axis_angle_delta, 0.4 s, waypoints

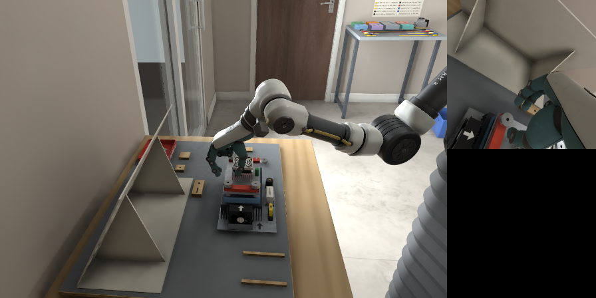R 583 -291 985, 0 1 -100, 93 -37 0, 35, tips 15 22 124, 23 72 126, 6 71 126, -10 40 66, -22 39 59. Base. Camera 728 378 1466, -17 -84 -52, -98 21 -2

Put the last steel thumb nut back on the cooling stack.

position: -6.6 -14.2 1.0; rotation: 0.00 0.06 1.00 2.5; gripper: 3.5; thumb: 0.0 0.0 0.0; index: 0.0 0.0 0.0; middle: 0.0 0.1 0.0; ring: 0.0 0.0 0.0; little: 0.0 0.0 0.0
base: 0.0 0.0 0.0
